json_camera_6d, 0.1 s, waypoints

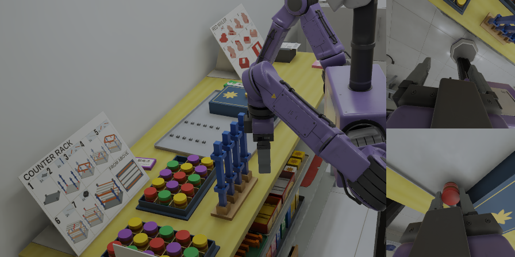R 282 -40 2012, 11 86 49, -37 -42 82, 41. L 179 71 1234, 11 86 49, 12 -50 86, 94. Base. Camera 1035, -11 -86 -49
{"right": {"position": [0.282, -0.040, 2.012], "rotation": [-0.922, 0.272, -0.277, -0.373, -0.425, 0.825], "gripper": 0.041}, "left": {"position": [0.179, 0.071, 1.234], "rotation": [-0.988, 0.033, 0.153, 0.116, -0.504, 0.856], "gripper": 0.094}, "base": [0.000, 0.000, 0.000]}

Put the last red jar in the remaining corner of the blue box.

{"right": {"position": [0.271, -0.070, 1.988], "rotation": [-0.925, 0.267, -0.269, -0.364, -0.427, 0.828], "gripper": 0.032}, "left": {"position": [0.179, 0.070, 1.234], "rotation": [-0.989, 0.037, 0.146, 0.107, -0.502, 0.858], "gripper": 0.094}, "base": [0.000, 0.000, 0.000]}
